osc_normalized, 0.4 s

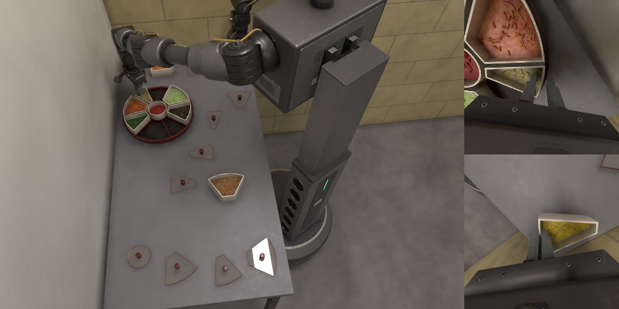R 544 -106 41, 0 0 -100, 81 58 0, 3. L 624 394 54, 0 0 -100, 100 7 0, 22. Base. Camera -521 737 1257, 44 -32 -84, -60 -80 0

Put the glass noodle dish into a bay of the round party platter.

[-0.040, 0.035, 0.323, 0.000, 0.000, -0.177, 1.00, -0.198, -0.119, 0.231, -0.006, 0.004, -0.220, 0.61, 0.000, 0.000, 0.000]
